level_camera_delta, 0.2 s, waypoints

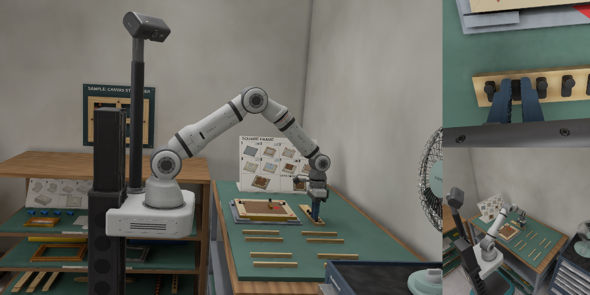R 409 526 1630, 0 100 0, -7 0 100, 10. Base. Camera 567, 1 16 99, 100 -5 0

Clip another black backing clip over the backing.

R500495500500500500490 B500500500
